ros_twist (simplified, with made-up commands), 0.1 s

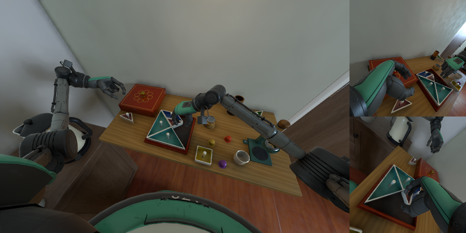R 425 23 96, 2 0 -100, 22 98 1, 27, tips 15 26 124, 24 68 125, 6 68 125, -10 41 66, -22 40 59. L 506 341 173, -33 -75 -57, -92 40 0, 30, tips 15 -24 124, 23 -69 125, 7 -69 126, -10 -41 66, -21 -39 59. Base. Head 8 48. Camera 95 11 543, 63 9 -77, 13 -99 -1

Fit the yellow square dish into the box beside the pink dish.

right_twist: {linear: {x: -0.151, y: -0.160, z: -0.009}, angular: {x: 0.01, y: 0.00, z: 0.05}}
right_gripper: {position: 0.028}
right_thumb: {thumb_x: 0.000, thumb_y: 0.000, thumb_z: 0.000}
right_index: {index_x: 0.000, index_y: 0.000, index_z: 0.000}
right_middle: {middle_x: 0.000, middle_y: 0.000, middle_z: 0.000}
right_ring: {ring_x: 0.000, ring_y: 0.000, ring_z: 0.000}
right_little: {little_x: 0.000, little_y: 0.000, little_z: 0.000}
left_twist: {linear: {x: 0.000, y: 0.000, z: 0.000}, angular: {x: 0.00, y: 0.00, z: 0.00}}
left_gripper: {position: 0.030}
left_thumb: {thumb_x: 0.000, thumb_y: 0.000, thumb_z: 0.000}
left_index: {index_x: 0.000, index_y: 0.000, index_z: 0.000}
left_middle: {middle_x: 0.000, middle_y: 0.000, middle_z: 0.000}
left_ring: {ring_x: 0.000, ring_y: 0.000, ring_z: 0.000}
left_little: {little_x: 0.000, little_y: 0.000, little_z: 0.000}
cmd_vel: {linear: {x: 0.000, y: 0.000}, angular: {z: 0.00}}
head: {pan: 0.00, tilt: 0.00}
